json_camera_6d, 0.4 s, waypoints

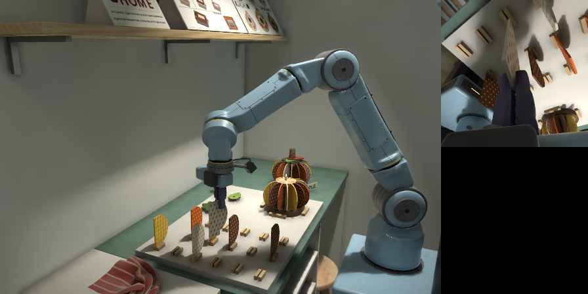R 0 146 984, 0 97 26, -66 -19 72, 2. Base. Camera 581, 0 -97 -26
{"arm": {"position": [0.000, 0.146, 0.984], "rotation": [-0.749, 0.173, -0.640, -0.663, -0.194, 0.723], "gripper": 0.002}, "base": [0.000, 0.000, 0.000]}

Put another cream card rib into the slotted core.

{"arm": {"position": [0.020, 0.085, 1.020], "rotation": [-0.992, -0.037, 0.123, 0.129, -0.260, 0.957], "gripper": 0.000}, "base": [0.000, 0.001, 0.000]}
